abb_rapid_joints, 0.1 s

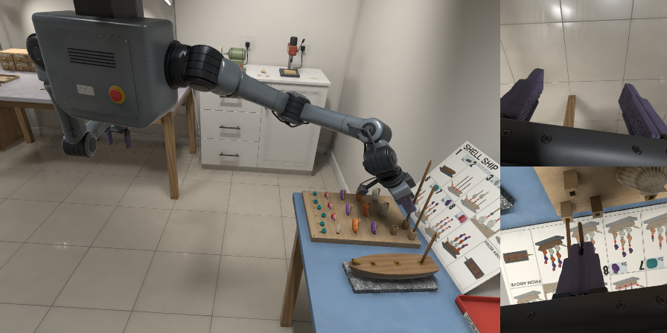R joints 55 41 105 82 55 -53 -115, 68 -892 886, 16 -63 -76, 97 25 0, 4. L joints 0 2 15 99 10 -99 -25, 415 369 710, 0 0 -100, 0 100 0, 94. Torso joints 386. Base. Camera -758 -571 1430, 84 18 -51, 25 -97 6
T_ROB_R: MoveAbsJ [55.1,41.0,105.2,82.3,54.8,-53.2,-115.3], vmax, fine, tool0;
T_ROB_R: g_MoveTo 3.8;
T_ROB_L: MoveAbsJ [0.0,1.6,15.0,98.9,9.7,-99.5,-24.6], vmax, fine, tool0;
T_ROB_L: g_MoveTo 94.0;
Set_torso [386.3];
Set_base [0.0,0.0,0.0];

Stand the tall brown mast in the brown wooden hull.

T_ROB_R: MoveAbsJ [48.6,43.6,107.1,84.7,63.3,-61.1,-123.8], vmax, fine, tool0;
T_ROB_R: g_MoveTo 0.0;
T_ROB_L: MoveAbsJ [0.0,1.6,15.0,98.8,9.7,-99.3,-24.6], vmax, fine, tool0;
Set_torso [387.5];
